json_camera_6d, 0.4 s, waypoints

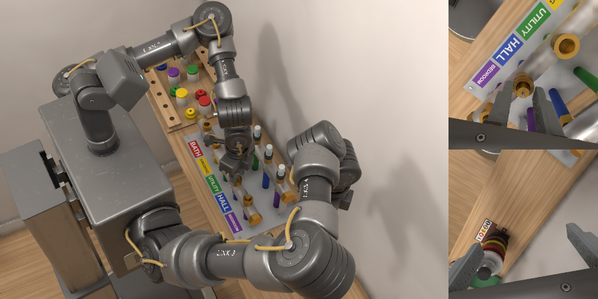R 217 148 1167, 1 59 81, 34 -76 55, 110. L 37 74 1539, 1 58 81, 58 -67 47, 27. Base. Camera 1422, -1 -59 -81
{"right": {"position": [0.217, 0.148, 1.167], "rotation": [-0.940, -0.271, 0.207, 0.341, -0.762, 0.551], "gripper": 0.110}, "left": {"position": [0.037, 0.074, 1.539], "rotation": [-0.816, -0.463, 0.345, 0.578, -0.666, 0.472], "gripper": 0.027}, "base": [0.000, 0.000, 0.000]}

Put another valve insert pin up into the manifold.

{"right": {"position": [0.217, 0.149, 1.167], "rotation": [-0.940, -0.271, 0.207, 0.341, -0.762, 0.551], "gripper": 0.110}, "left": {"position": [0.029, 0.028, 1.516], "rotation": [-0.811, -0.469, 0.350, 0.585, -0.662, 0.468], "gripper": 0.027}, "base": [0.000, 0.000, 0.000]}
